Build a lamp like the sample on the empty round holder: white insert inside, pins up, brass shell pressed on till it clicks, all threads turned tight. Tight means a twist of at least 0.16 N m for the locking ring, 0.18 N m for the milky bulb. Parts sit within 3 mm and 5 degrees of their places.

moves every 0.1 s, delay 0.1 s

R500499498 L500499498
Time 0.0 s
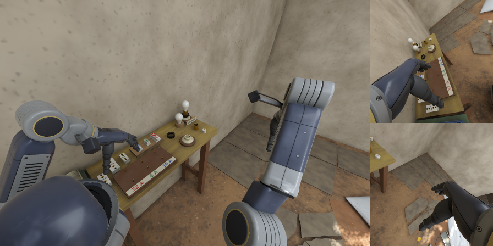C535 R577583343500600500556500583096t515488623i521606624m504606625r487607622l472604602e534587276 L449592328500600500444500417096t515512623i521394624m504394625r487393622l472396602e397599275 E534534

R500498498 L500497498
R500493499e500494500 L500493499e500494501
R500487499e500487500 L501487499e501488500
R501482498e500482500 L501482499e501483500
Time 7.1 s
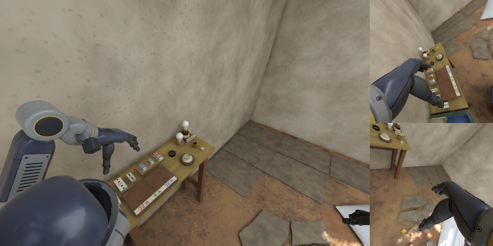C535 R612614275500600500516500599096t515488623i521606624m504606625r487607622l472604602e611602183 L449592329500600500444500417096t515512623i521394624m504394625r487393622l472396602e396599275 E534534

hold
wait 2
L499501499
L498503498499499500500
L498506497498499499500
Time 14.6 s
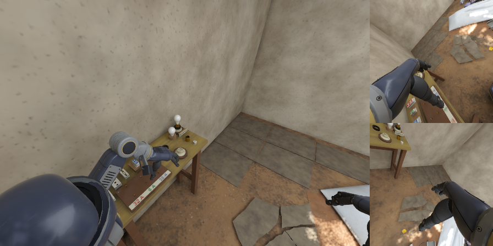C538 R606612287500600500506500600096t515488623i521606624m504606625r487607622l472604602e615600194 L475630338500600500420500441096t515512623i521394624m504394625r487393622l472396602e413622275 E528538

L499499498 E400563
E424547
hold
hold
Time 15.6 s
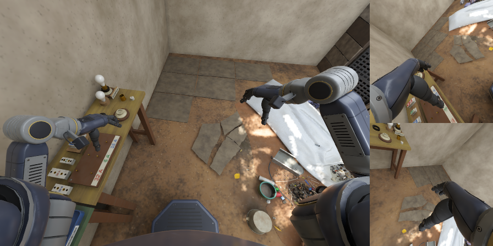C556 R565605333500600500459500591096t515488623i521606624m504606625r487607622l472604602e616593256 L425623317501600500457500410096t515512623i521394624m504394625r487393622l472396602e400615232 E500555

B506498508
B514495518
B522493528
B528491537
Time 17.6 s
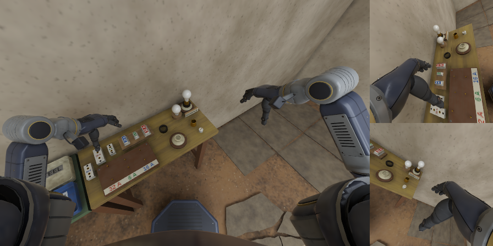C556 R565605333500600500458500591096t515488623i521606624m504606625r487607622l472604602e616593251 L425623316500600500457500410096t515512623i521394624m504394625r487393622l472396602e399615231 E500555

B526492534
B518494524
B511496515
hold
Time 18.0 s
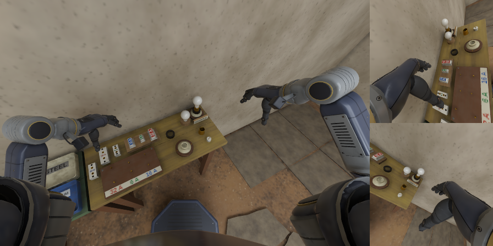C556 R565605333500600500458501591096t515488623i521606624m504606625r487607622l472604602e616593253 L425623316501600500457500410096t515512623i521394624m504394625r487393622l472396602e400615230 E500555

hold
hold
hold
hold
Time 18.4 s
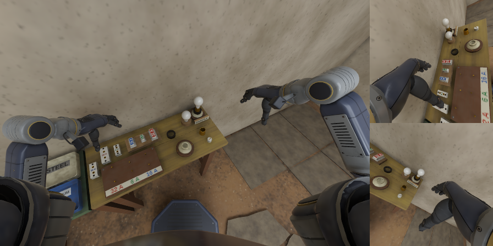C556 R565605333500600500459500591096t515488623i521606624m504606625r487607622l472604602e616593256 L425623317501600500457500410096t515512623i521394624m504394625r487393622l472396602e400615232 E500556

hold
L500500499500500501500
L500499498
hold
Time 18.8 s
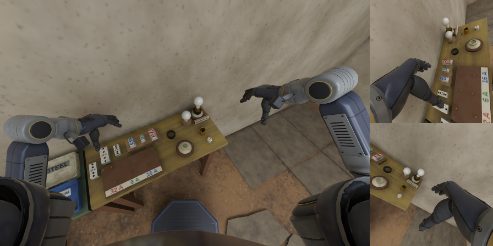C556 R565605333500600500459500591096t515488623i521606624m504606625r487607622l472604602e616593256 L425623317500600500457500410096t515512623i521394624m504394625r487393622l472396602e400615232 E500555

hold
hold
Rr500498500
Ri501500500m501500500r500475500l501490505
Ri502500500m502500500r501445484l504460505
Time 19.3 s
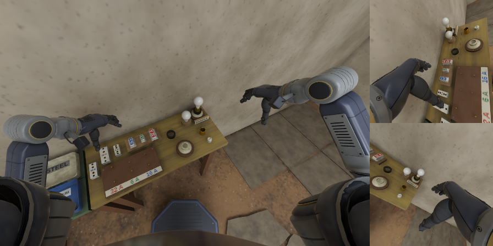C556 R565605333500600500459500591096t515488623i521606624m504606625r488605622l472604602e616593256 L425623317500600500457500410096t515512623i521394624m504394625r487393622l472396602e400615232 E500555

Ri502500500r502441459l507438483
Rr502462446l506448457
Rr502488462l503476456
Rl500498474
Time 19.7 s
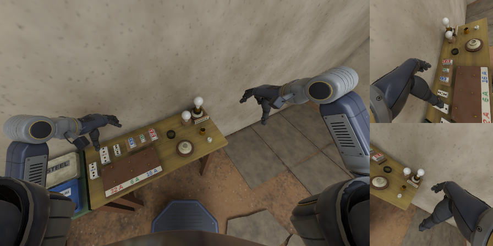C556 R565605333500600500459500591096t515488623i523606624m506606625r490540575l479538576e616593256 L425623317500600500457500410096t515512623i521394624m504394625r487393622l472396602e400615232 E500555

Rl500501493
R499500499500499500500t500505501i501492501m500495500r500500499l500501496
R498504500500497500500t500512501i501485501m500488500
R495509500500494500500t500512501i500486501m500488500
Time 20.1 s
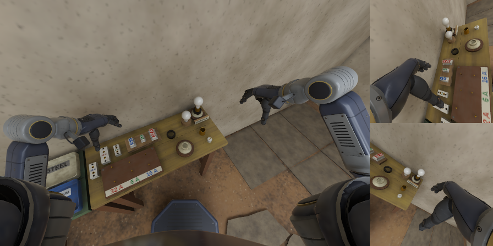C556 R565605333501600500457500591096t515491624i524600625m506603625r490540567l478539561e616593256 L425623317500600500457500410096t515512623i521394624m504394625r487393622l472396602e400615232 E500555

R491516501500489500500t500513500i500489500m500488500
R488522502500485500500t500512500i500489500m500488500
R487526503500484500500t500513500i500489500m500488500
R487527503501483500500t500512500i500491500m500488500
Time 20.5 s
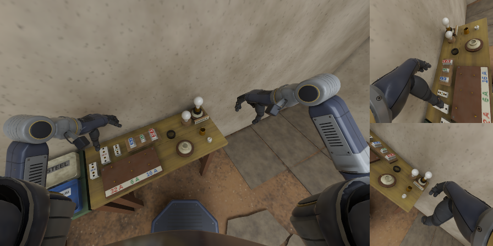C556 R561614335500600500442501581063t515507624i524584626m506587625r490540566l478539559e614597256 L425623317500600500457500410096t515512623i521394624m504394625r487393622l472396602e400615232 E500555

R486527503501482500500t500504500m500495500
R486526503500482500500t500503500m501495500e494505507
R486526503500482500500t500499500i500499500m500499500e495503509
R486527502500482500500t500508499i500495499m500495499r500500498l501500499
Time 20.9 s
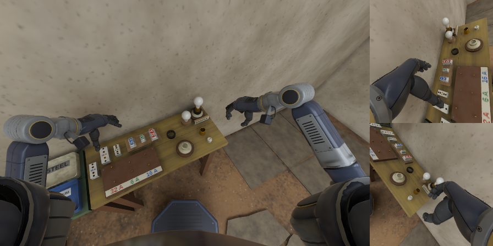C556 R555626337501600500422501562047t515515624i524577626m506578625r490540566l478539559e611601258 L425623317500600500457500410096t515512623i521394624m504394625r487393622l472396602e400615232 E500555

R486527503500483500500t500502500i500499500m500499500r500500499l501500500
R486527503500483500500t500507499i500497499m500496499l500500499
R486527503501482500500t500498500i500502500m500501500r500500501l500500501
R486527503501482500500
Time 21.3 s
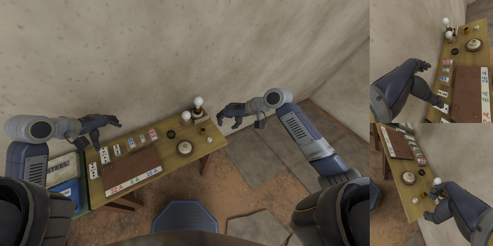C556 R548638338501600499408501539039t515520624i524574625m506575625r490540565l479539559e607603263 L425623317500600500457500410096t515512623i521394624m504394625r487393622l472396602e400615232 E500555

R486527502500482500500
R487526502500482500500
R487526503500483500500e489499520
R487527503500483500500e488498521
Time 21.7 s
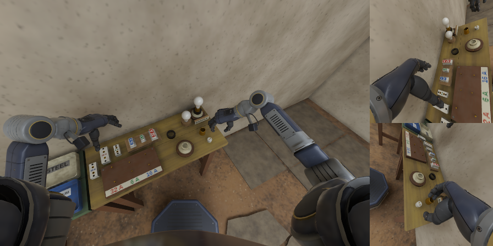C556 R542651340501600500401501512044t515517624i524576625m506576625r490540566l479539560e602605271 L425623317500600500457500410096t515512623i521394624m504394625r487393622l472396602e400615232 E500555

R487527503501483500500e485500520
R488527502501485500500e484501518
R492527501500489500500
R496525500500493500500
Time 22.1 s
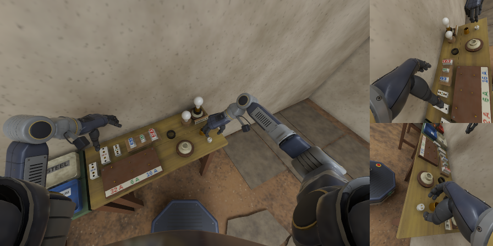C556 R537663341501600500401501488044t515517624i524576625m506576625r490540566l479539560e596604279 L425623316500600500457500410096t515512623i521394624m504394625r487393622l472396602e400615232 E500555

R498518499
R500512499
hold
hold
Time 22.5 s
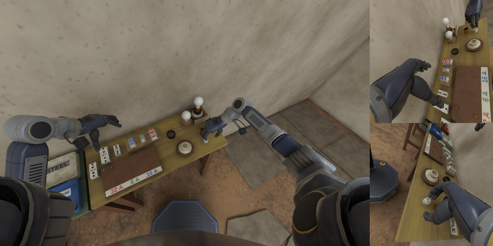C556 R536671342500600500401500483044t515517624i524576625m506576625r490540566l479539560e592606281 L425623316500600500457500410096t515512623i521394624m504394625r487393622l472396602e400615232 E500555

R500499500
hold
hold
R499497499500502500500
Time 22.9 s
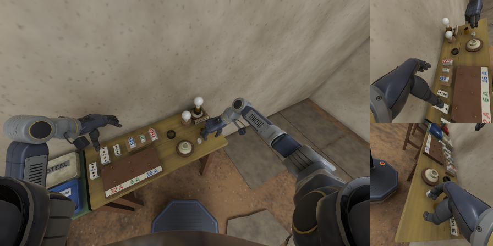C556 R536671342500600500401500483044t515517624i524576625m506576625r490540566l479539560e592606281 L425623316500600500457500410096t515512623i521394624m504394625r487393622l472396602e400615232 E500555

R497495499500505500500
R494493498500510500500
R492492498500514500500
R491493498501516500500e505505488
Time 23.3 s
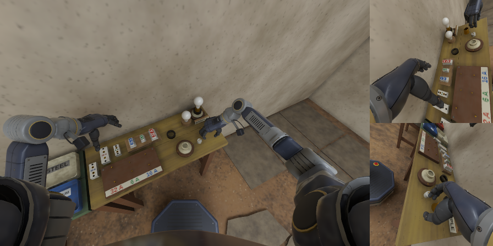C556 R534668342501600500400501495044t515517624i524576625m506576625r490540566l479539560e593607279 L425623316500600500457500410096t515512623i521394624m504394625r487393622l472396602e400615232 E500555

R489494498501518500500e504505487
R489494498500519501500e502506488
R489494498500518501500e501507488
R489494498500518500500
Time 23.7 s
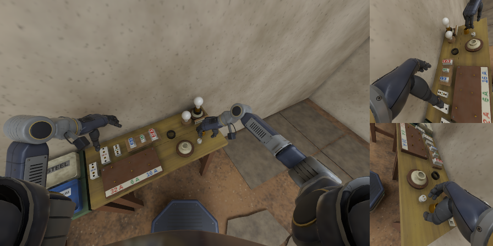C556 R529666341500600500403500522044t515517624i524576625m506576625r490540566l479539560e595610274 L425623317500600500457500410096t515512623i521394624m504394625r487393622l472396602e400615232 E500555

R489493498500518500500
R489493498500518500500
R489495498500518500500
R490498498501517500500
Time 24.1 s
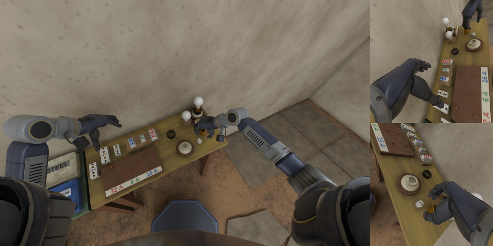C556 R524663341500600500412501548044t515517624i524576625m506576625r490540566l479539560e594613269 L425623317500600500457500410096t515512623i521394624m504394625r487393622l472396602e400615232 E500555

R492501498500515500500
R494508499500510500500
R497516499500505500500
R499517498500502500500
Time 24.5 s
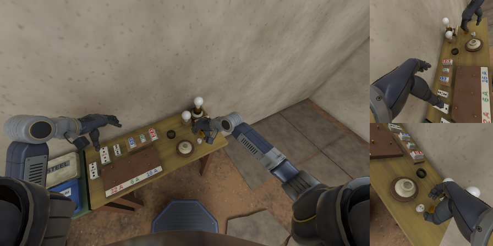C556 R521666341500600500423501564044t515517624i524576625m506576625r490540566l479539560e590617265 L425623317500600500457500410096t515512623i521394624m504394625r487393622l472396602e400615232 E500555

R500512499
R501506499
hold
hold
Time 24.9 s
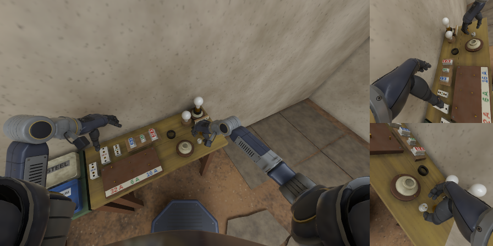C556 R521670341501600500424501565044t515517624i524576625m506576625r490540566l479539560e588619264 L425623317500600500457500410096t515512623i521394624m504394625r487393622l472396602e400615232 E500555

R500503499e501499501
R501508498e501500500
R502513498
R502516499
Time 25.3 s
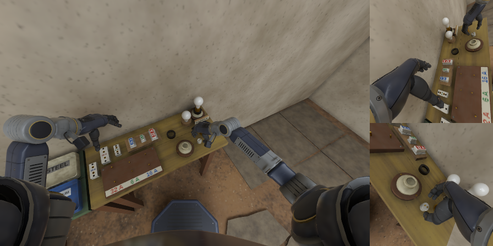C556 R521673341501600500424501565044t515517624i524576625m506576625r490540566l479539560e589619264 L425623317500600500457500410096t515512623i521394624m504394625r487393622l472396602e400615232 E500555

R501514499
R500509498
R500504498
hold
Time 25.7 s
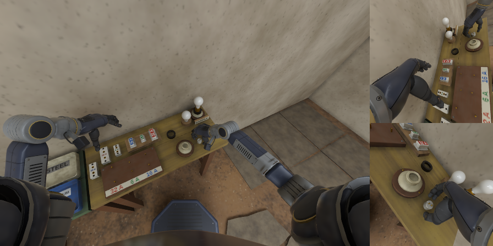C556 R521678340500600500424501565044t515517624i524576625m506576625r490540566l479539560e587620263 L425623317500600500457500410096t515512623i521394624m504394625r487393622l472396602e400615232 E500555

R501499500
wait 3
Rt500505500i500496500m500496500
hold
Ri500496500m500496500
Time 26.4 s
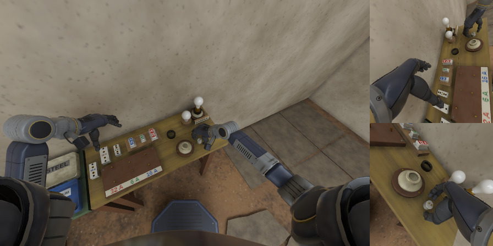C556 R521678340501600500424501565042t515518624i524575625m506576625r490540566l479539560e587620263 L425623317500600500457500410096t515512623i521394624m504394625r487393622l472396602e400615232 E500555

Rt500503500i500496500m500496500
Rt500503500i500496500m500496500
Ri500496500m500496500
Rt500503500i500496500m500496500
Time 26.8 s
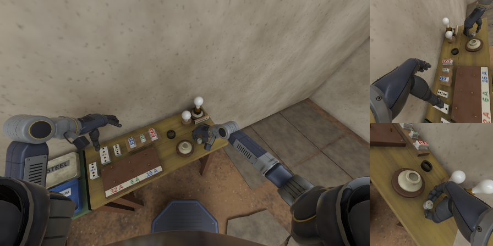C556 R521678340501600500424501565031t515523624i524569625m506570625r490540566l479539560e587620263 L425623317500600500457500410096t515512623i521394624m504394625r487393622l472396602e400615232 E500555

Rt500503500i500496500m500496500
Rt500503500i500496500m500496500
Rt500503500i500496500m500496500
Rt500503500i500496500m500496500
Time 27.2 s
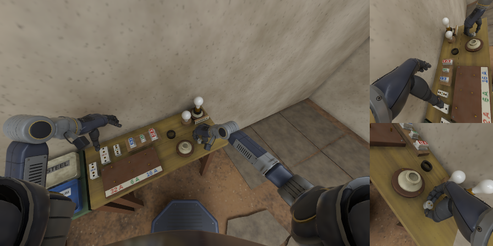C556 R521678340501600500424501565023t515527624i524564625m506565625r490540566l479539560e587620263 L425623317500600500457500410096t515512623i521394624m504394625r487393622l472396602e400615232 E500555

Rt499499500i500498500m500498500
Rt500505499m500499499r500500499l500500499
Rt501511497i499497498m500497498r500500497l500500497
R500495499t501515496i499495498m500495498l501500497
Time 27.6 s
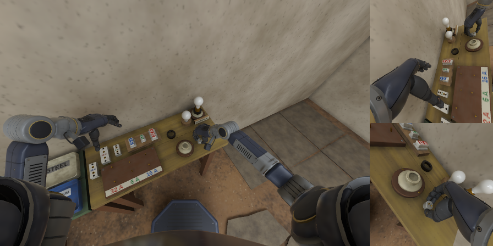C556 R521678340501600500424501565021t515527624i524563625m506563625r490540566l479539559e587620263 L425623317500600500457500410096t515512623i521394624m504394625r487393622l472396602e400615232 E500555

R500489499500499500500i499494498r500500497
R499479498500496500500i499493498m500494498r500500497l501501498
R495471496500492500500r500500497l500500498
R485470491500489500500r500500497l500500498
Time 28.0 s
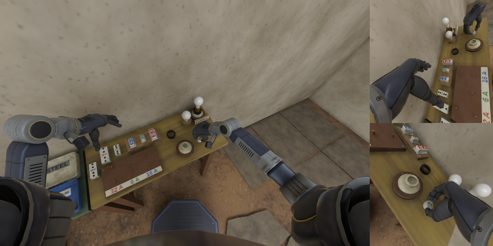C556 R521672340501600500421501561019t515529624i524563625m506563625r490540562l479540556e589619264 L425623317500600500457500410096t515512623i521394624m504394625r487393622l472396602e400615232 E500555

R476474486500488500500t501512497r500500497l500500498e503490517
R469479482500487500500e499491519
R465485480500486500500r500501497l500501498
R469494483500486500500
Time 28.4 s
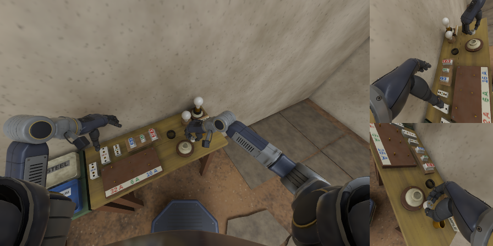C556 R509661334501600500411501545019t515529624i524563625m506563625r491540559l479540553e590615271 L425623317500600500457500410096t515512623i521394624m504394625r487393622l472396602e400615232 E500555

R478501487500486501500
R489509493500487501500r499501499l500501499
R497514497500489500500
R500512498500491500500
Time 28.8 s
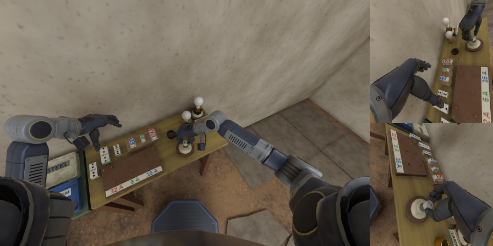C556 R501663330501600500403501526019t515529624i524563625m506563625r490541557l478541552e587614277 L425623317500600500457500410096t515512623i521394624m504394625r487393622l472396602e400615232 E500555

R501508499500494501500r500502499
hold
hold
R501500499500500500500
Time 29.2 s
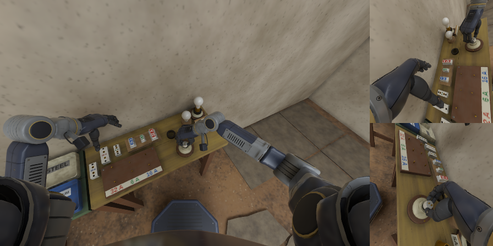C556 R501666330500600500402500518019t515529624i524563625m506563625r490543556l478542551e586613278 L425623317500600500457500410096t515512623i521394624m504394625r487393622l472396602e400615232 E500555

R501500499
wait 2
R501500499
R501502500
R501504500
R500504499
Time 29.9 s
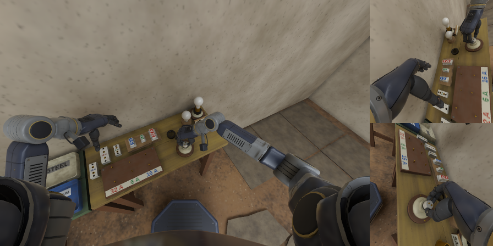C556 R501667330500600500402500518019t515529624i524563625m506563625r490543556l478542551e586614278 L425623317500600500457500410096t515512623i521394624m504394625r487393622l472396602e400615232 E500555

R500505499
R501505499
R501504499
R501502499
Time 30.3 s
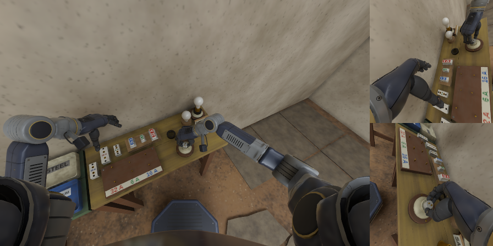C556 R501670330500600500402500518019t515529624i524563625m506563625r490543556l478542551e585614277 L425623317500600500457500410096t515512623i521394624m504394625r487393622l472396602e400615232 E500555

hold
R501500499
hold
hold
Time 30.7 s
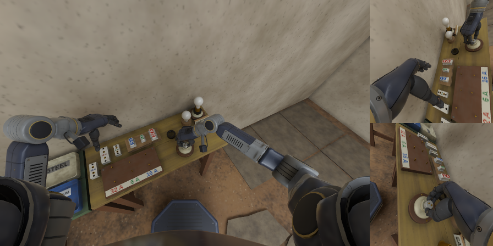C556 R501670330500600500402500518019t515529624i524563625m506563625r490543556l478542551e585614277 L425623317500600500457500410096t515512623i521394624m504394625r487393622l472396602e400615232 E500555

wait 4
Rt501506499i499497499m500497499
Rt500499500i500499500m500499500
Rt500499500i500502500m500502500
Rt500498500i500503500m500503500
R501494500500502500500t500497500i500504500m500504500
R503487501500505500500t500492500i500509500m500509500r500499502l500499502
R508482506500509500500t500486500i500515500m500515500r500497503l500498504e508495500
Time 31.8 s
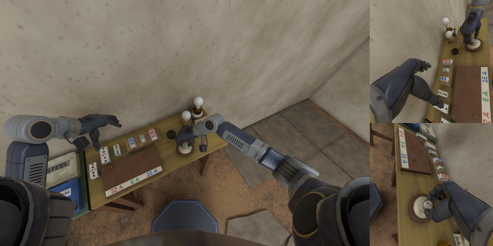C556 R501668330500600500402500521026t515525624i524567625m506567625r490543556l478542551e585614277 L425623317500600500457500410096t515512623i521394624m504394625r487393622l472396602e400615232 E500555

R515481513500513500500t500489500r500499505l500499503
R523486521500515500500t500493500r500499503l501498503
R529492527500515500500r500500502l501498503
R532495531500515500500r500500502
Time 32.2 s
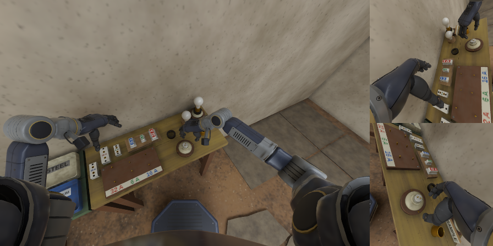C556 R509662338500600500408500540052t515513624i524580625m506581625r490541561l478539556e589613276 L425623317500600500457500410096t515512623i521394624m504394625r487393622l472396602e400615232 E500555

R532497531500516500500r500500502l501500502
R530499528500515500500r500500502
R526502525501513500500r500500502l500501501
R519508517501509499500r500500502l500500501
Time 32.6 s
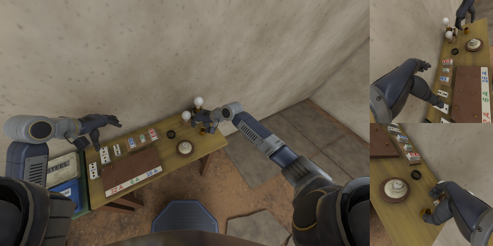C556 R521661349500600499418500558053t515512624i524581625m506581625r490541563l479538558e591612275 L425623317500600500457500410096t515512623i521394624m504394625r487393622l472396602e400615232 E500555

R511514509500505499500r500500502l500500501e500499502
R505514504500502500500
R501510501r500499501
R500505499
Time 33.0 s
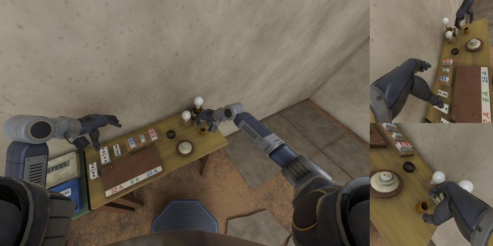C556 R527667355500600499424501565053t515512624i524581625m506581625r490541565l479539559e591612275 L425623316500600500457500410096t515512623i521394624m504394625r487393622l472396602e400615232 E500555

hold
hold
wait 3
R499499499
hold
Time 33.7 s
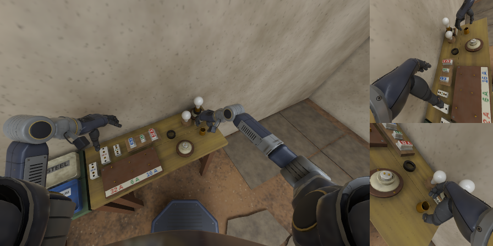C556 R527667355501600500424501565053t515512624i524581625m506581625r490540566l479539559e590612275 L425623317500600500457500410096t515512623i521394624m504394625r487393622l472396602e400615232 E500555

hold
hold
R501502499
R501506499
R500512499
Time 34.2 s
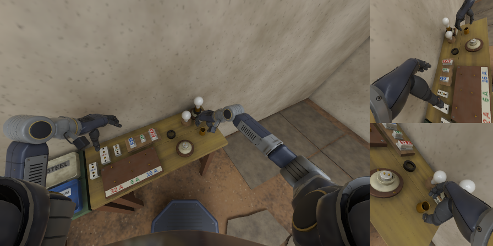C556 R527668355501600500424501565053t515512624i524581625m506581625r490540566l479539559e590612275 L425623317500600500457500410096t515512623i521394624m504394625r487393622l472396602e400615232 E500555

R500515499
R500515499
R501514499
R501511499
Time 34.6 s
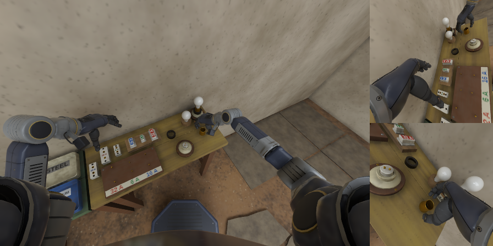C556 R526674355501600500424501565053t515512624i524581625m506581625r490540566l479539559e588614275 L425623317500600500457500410096t515512623i521394624m504394625r487393622l472396602e400615232 E500555

R501507499
R500503499
R500500499
hold
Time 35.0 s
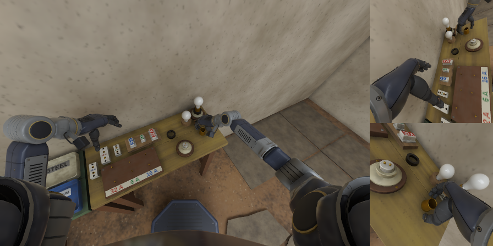C556 R527678355501600500424501565053t515512624i524581625m506581625r490540566l479539559e587615274 L425623317500600500457500410096t515512623i521394624m504394625r487393622l472396602e400615232 E500555

hold
Rt500505500i500496500m500496500
Ri500495500m500495500
Rt500505500
Rt500504500i500496500m500495500
Rt500504500i500496500m500496500
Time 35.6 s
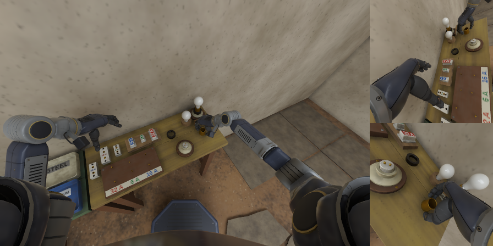C556 R527678355501600500424501565044t515517624i524576625m506576625r490540566l479539559e587615274 L425623317500600500457500410096t515512623i521394624m504394625r487393622l472396602e400615232 E500555

Ri500496500m500496500
Rt500503500i500496500m500496500
Rt500503500i500496500m500496500
Rt500504500i500496500m500496500
